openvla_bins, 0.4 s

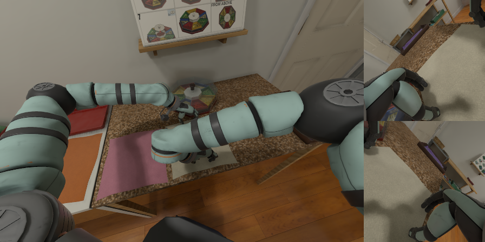R 73 141 444, 9 65 76, 97 -22 7, 45, tips 13 10 104, 17 68 105, 3 68 105. L 32 1 572, 11 65 75, -97 23 -6, 46, tips 13 -10 104, 18 -69 105, 4 -69 105. Base. Head 20 36. Camera 1264, -8 -65 -75

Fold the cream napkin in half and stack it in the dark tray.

129 135 136 128 128 128 145 128 128 128 128 128 128 128 128 128 130 135 136 128 129 127 147 128 128 128 128 128 128 128 128 128 128 128 128 128 128
